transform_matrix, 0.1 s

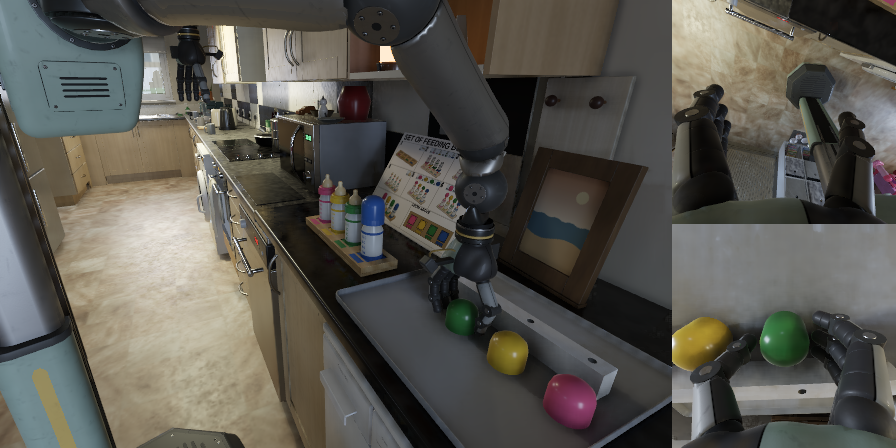R 495 -528 946, 0 -1 -100, 26 97 -1, 65, tips 0 -42 145, 23 40 147, 0 40 147, -23 40 147. L 364 318 1300, 0 1 -100, 0 -100 -1, 126, tips 0 76 145, 23 -74 147, 0 -74 147, -23 -74 147. Base. Camera -18 -794 1331, 59 72 -37, 77 -63 0
right matrix: -0.966 0.259 0.000 0.495 0.259 0.966 -0.010 -0.528 -0.002 -0.009 -1.000 0.946; gripper: 0.065; thumb: 0.000 -0.042 0.145; index: 0.023 0.040 0.147; middle: 0.000 0.040 0.147; ring: -0.023 0.040 0.147
left matrix: 1.000 0.000 0.002 0.364 0.000 -1.000 0.007 0.318 0.002 -0.007 -1.000 1.300; gripper: 0.126; thumb: 0.000 0.076 0.145; index: 0.023 -0.074 0.147; middle: 0.000 -0.074 0.147; ring: -0.023 -0.074 0.147
base: 0.000 0.000 0.000

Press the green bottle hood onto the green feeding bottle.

right matrix: -0.966 0.259 0.001 0.495 0.259 0.966 -0.009 -0.528 -0.003 -0.009 -1.000 0.946; gripper: 0.064; thumb: 0.000 -0.041 0.145
left matrix: 1.000 0.000 0.002 0.364 0.000 -1.000 0.008 0.318 0.002 -0.008 -1.000 1.300
